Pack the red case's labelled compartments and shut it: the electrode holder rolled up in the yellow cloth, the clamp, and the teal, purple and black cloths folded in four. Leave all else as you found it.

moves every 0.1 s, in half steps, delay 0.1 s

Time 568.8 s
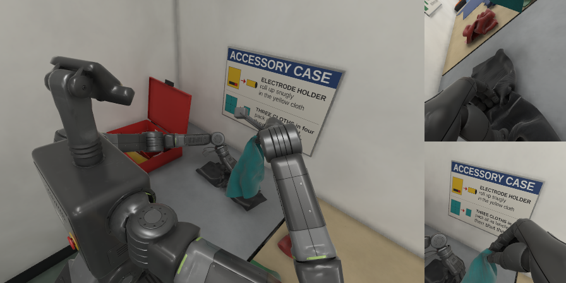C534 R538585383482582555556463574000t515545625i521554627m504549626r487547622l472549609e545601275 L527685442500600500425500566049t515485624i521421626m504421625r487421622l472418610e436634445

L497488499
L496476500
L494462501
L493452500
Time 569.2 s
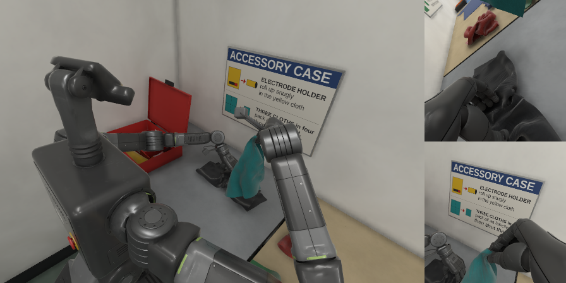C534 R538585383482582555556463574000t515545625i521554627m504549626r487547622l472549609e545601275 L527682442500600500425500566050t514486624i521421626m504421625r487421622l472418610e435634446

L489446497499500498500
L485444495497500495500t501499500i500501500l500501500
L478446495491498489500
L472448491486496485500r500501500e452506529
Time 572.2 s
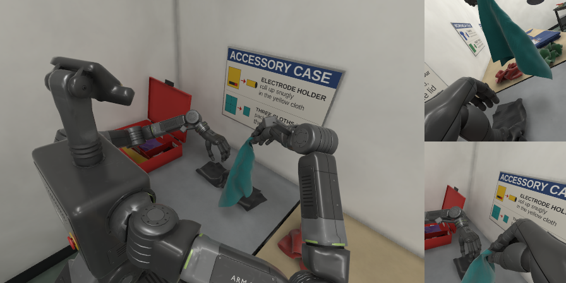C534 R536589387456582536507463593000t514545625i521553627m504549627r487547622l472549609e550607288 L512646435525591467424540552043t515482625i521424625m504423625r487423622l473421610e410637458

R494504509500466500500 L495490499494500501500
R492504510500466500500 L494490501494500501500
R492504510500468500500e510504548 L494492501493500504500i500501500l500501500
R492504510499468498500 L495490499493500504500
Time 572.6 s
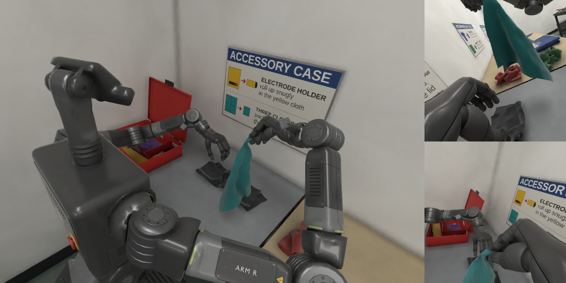C534 R535590388448582525485463592000t514545625i521553626m504550627r487547622l472549609e552609298 L511645435524590464423541550043t515482625i521424625m504424625r487424622l473421610e411637458

R494504509499466498500 L493490497494502501500
R492504510500466500500 L495490499494502501500
R492504510500468500500 L496490500495500503500m500501500
R492504510500468500500 L495490499495500503500
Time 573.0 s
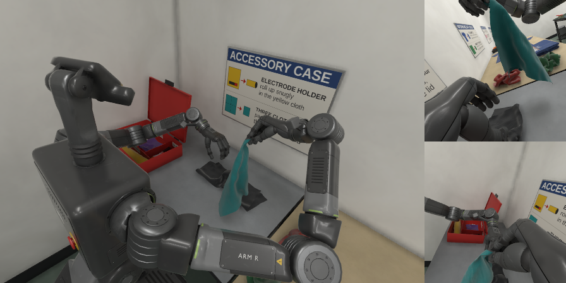C534 R534591390443582512464463585000t513545625i521553626m504550627r487547622l472549609e554610309 L510643435522589459423541549042t515482625i521425625m504424625r487424622l473422610e411636458

R492504510500466500500 L495490499495500503500
R490504511500466500500 L495490499492500502500
R490504511499468498500 L496488500492500502500t500499500r500501500l500501500
R492504510499468498500 L493490500494500501500
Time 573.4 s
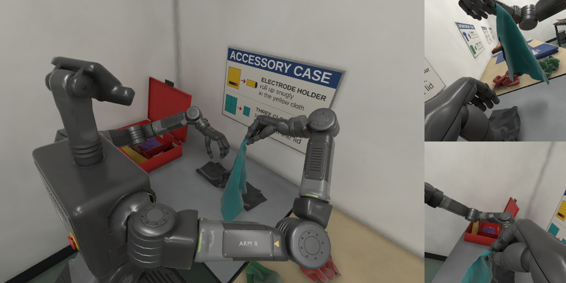C534 R533593391442582500447462576000t513546625i521553626m504550627r487547622l472549609e553610318 L510641434520588456422541547042t515482625i521425625m504425625r487424622l473422610e411636458

R492502510500466500500 L495490499495502503500
R491504508500466500500 L495490499495502503500
R491504508500468500500 L495490499495500503500t500499500i500501500
R491504508499470498500e489482544 L495490499494500501500
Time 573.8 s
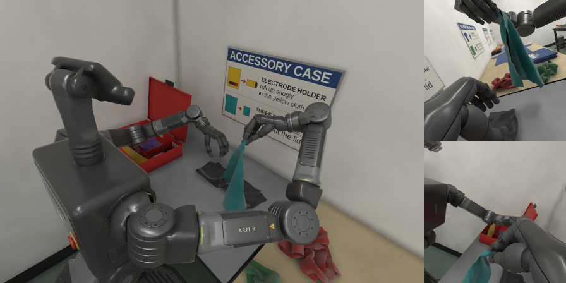C534 R532594393444582484429463559000t513546625i521553626m504551628r487547622l472549609e551608333 L509639434517586452421542546041t515481625i521425625m504425625r488425622l473423610e412636458

R491502508499472498500e492470533 L495490499494500501500
R492500507502476499500e495460519
R493502504502482499500e498460504 L496494498497500502500
R496500500e499474498
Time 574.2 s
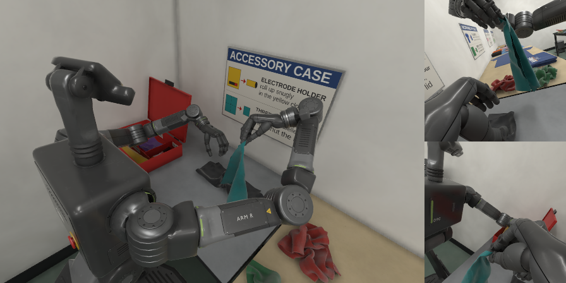C534 R531595394448582475419463546000t513546625i521553626m504551628r487547622l472549609e550603337 L508638434517584449421542544040t515481625i521426625m504425625r488425622l473423610e412636458

R497498499500498500500
hold
R497498499
hold
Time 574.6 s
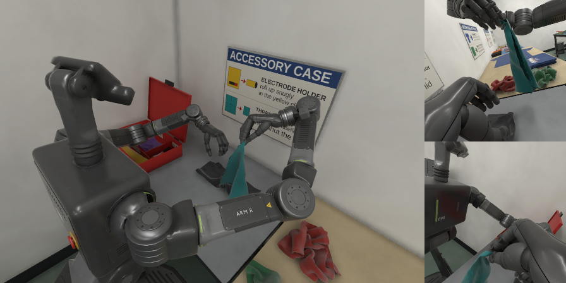C534 R530595394449582473418463543000t513546625i521553626m504551628r487547622l472549609e550600337 L508638434516584448421542544040t515481625i521426625m504425625r488425622l473423610e412635458

hold
hold
hold
hold
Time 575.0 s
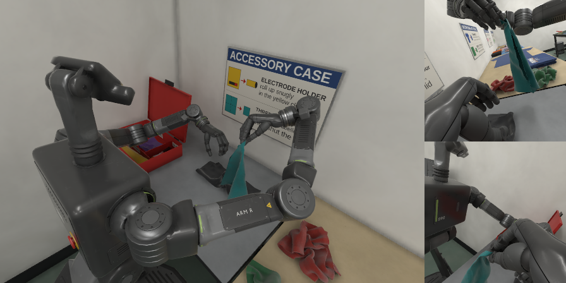C534 R530595394449582473418463543000t513546625i521553626m504551628r487547622l472549609e550600337 L508638434516584448421542544040t515481625i521426625m504425625r488425622l473423610e412635458

hold
hold
hold
hold
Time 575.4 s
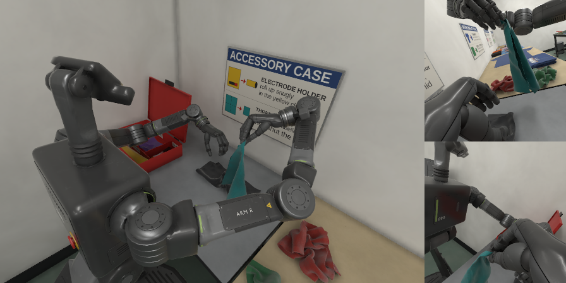C534 R530595394449582473418463543000t513546625i521553626m504551628r487547622l472549609e550600337 L508638434516584448421542544040t515481625i521426625m504425625r488425622l473423610e412635458

hold
hold
hold
hold
hold
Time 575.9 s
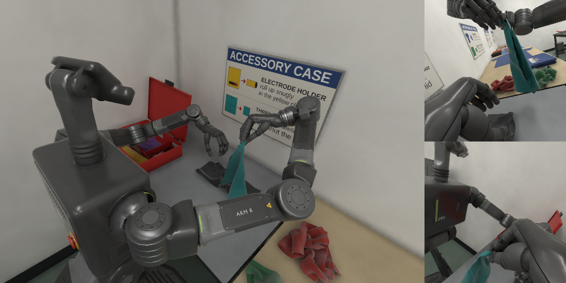C534 R530595394449582473418463543000t513546625i521553626m504551628r487547622l472549609e550600337 L508638434516584448421542544040t515481625i521426625m504425625r488425622l473423610e412635458

hold
hold
hold
hold
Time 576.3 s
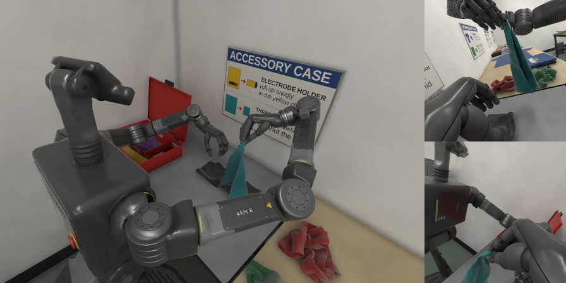C534 R530595394449582473418463543000t513546625i521553626m504551628r487547622l472549609e550600337 L508638434516584448421542544040t515481625i521426625m504425625r488425622l473423610e412635458

hold
hold
L496498498498496501500
L494498494495492503500
L492498491490486506500
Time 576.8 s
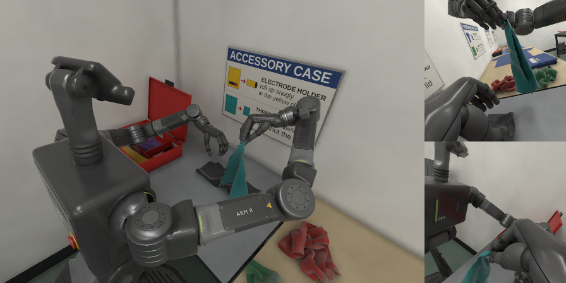C534 R530595394449582473418463543000t513546625i521553626m504551628r487547622l472549609e550600337 L508638434516583447420542542040t515481625i521426625m504425625r488425622l473423610e412636458

L493500488489482509500
L492500486487480510500e473506505
L490498483486478511500e471504506
L488498484484478512500e470506504
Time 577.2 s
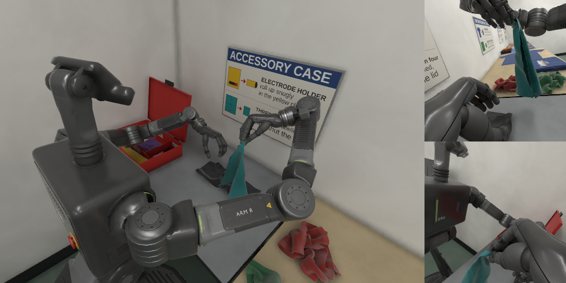C534 R530595394449582473418463543000t513546625i521553626m504551628r487547622l472549609e550600337 L507638431518580443412540528040t515481625i521426625m504425625r488425622l473423610e407637458

L490500483483478510500e471508501
L491500485485478509500
L491500485486476511500
L490500483486478511500
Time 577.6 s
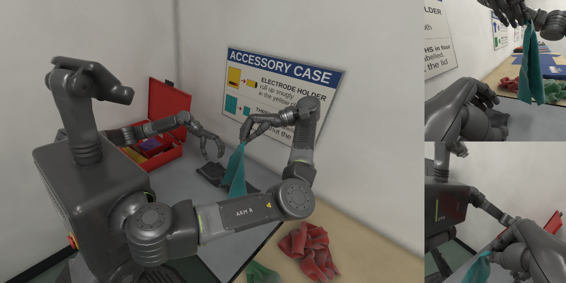C534 R530595394449582473418463543000t513546625i521553626m504551628r487547622l472549609e550600337 L505638427523574437406534506040t515481625i521426625m504425625r488425622l473423610e399639459

L490500483484478512500
L490498483484478512500
L490498483486476511500
L490498483486476511500
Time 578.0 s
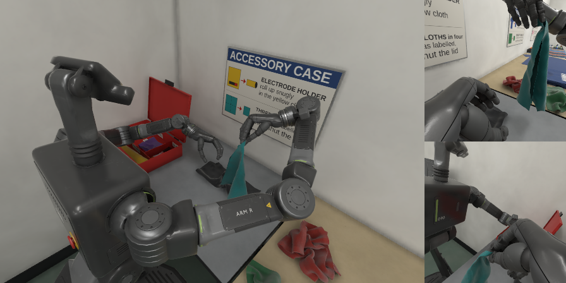C534 R530595394449582473418463543000t513546625i521553626m504551628r487547622l472549609e550600337 L504638424526569433404526489040t515481625i521426625m504425625r488425622l473423610e395639460

L490500483486478511500
L490500483486478511500
L490500483484478512500
L490498483483478510500
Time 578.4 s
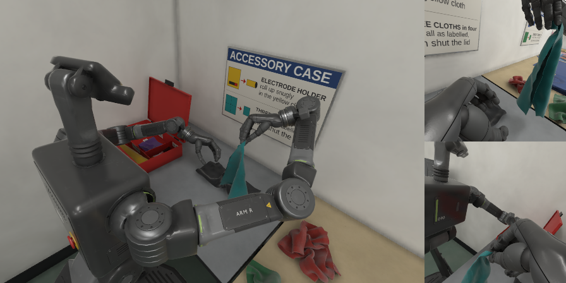C534 R530595394449582473418463543000t513546625i521553626m504551628r487547622l472549609e550600337 L502638420533564430406515469040t515481625i521426625m504425625r488425622l473423610e390638460

L490500483486478511500
L490500483486478511500
L491498485487480510500
L493498488490484506500
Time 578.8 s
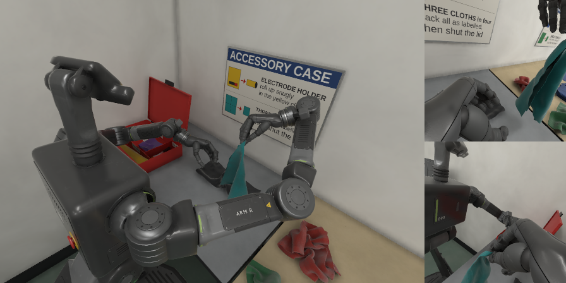C534 R530595394449582473418463543000t513546625i521553626m504551628r487547622l472549609e550600337 L501638417540559430411504454040t515481625i521426625m504425625r488425622l473423610e388639460

L494498490491488505500
hold
hold
hold
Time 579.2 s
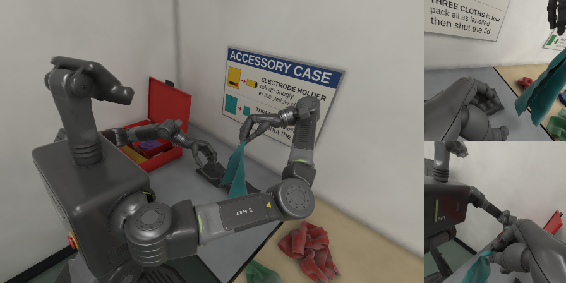C534 R530595394449582473418463543000t513546625i521553626m504551628r487547622l472549609e550600337 L500638416542557430414500449040t515481625i521426625m504425625r488425622l473423610e388640459

L498504492500500500500r500501500
L497508483500498500500m500501501l500501500
L496514474497496499500
L496518470496496498500t500499500i500501500m500501500r500501500
L495522465496494498500
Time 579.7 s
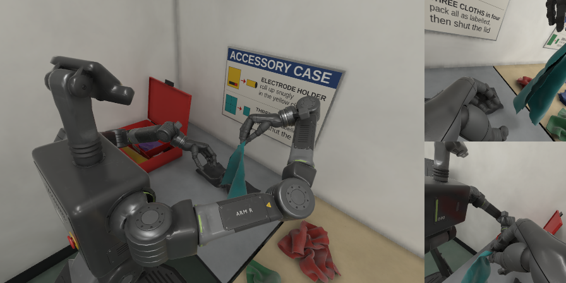C534 R530595395449582473418463543000t513546625i521553626m504551628r487547622l472549609e550600337 L500640412544556430415500447040t515481625i521426625m504426626r488425622l473424610e388644457

L496522463496494498500t500498500m500501500l500501500
L496522463496494498500t500499500
L496524463496494498500t500499500i500501500r500501500
L496524463495494496500
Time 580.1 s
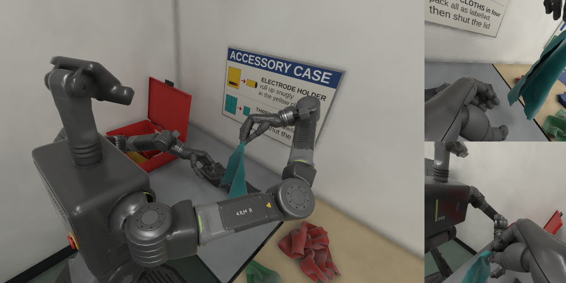C534 R530595394449582473418463543000t513546625i521553626m504551628r487547622l472549609e550600337 L500645405547554430417500444037t515479625i521427625m504427626r488426622l473424610e389651452

L498522462495494496500
L506516464496496498500
L515512467
L523508472500498500500e536516486
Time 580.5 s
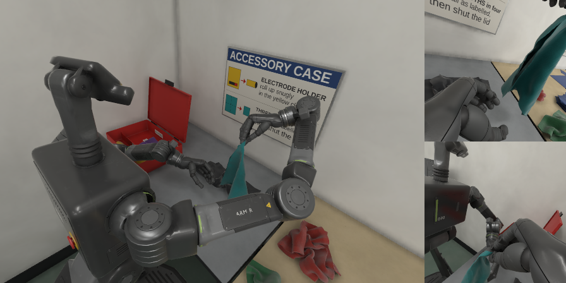C534 R530595394449582473418463543000t513546625i521553626m504551628r487547622l472549609e550600337 L500649398551551430419500441037t515479625i521428625m504427626r488427622l473424610e389657447

L527504475e537510487
L523500479e531508489
L515498486e523506491
L508500493e511504496
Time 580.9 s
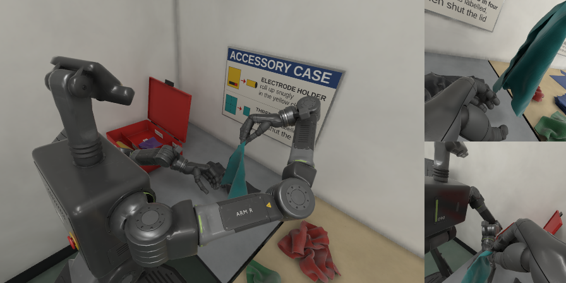C534 R530595394449582473418463543000t513546625i521553626m504551628r487547622l472549609e550600337 L506651393551550431420500440037t515479625i521428625m504427626r488427622l473424610e396660444

L501498497e505502497
hold
hold
hold
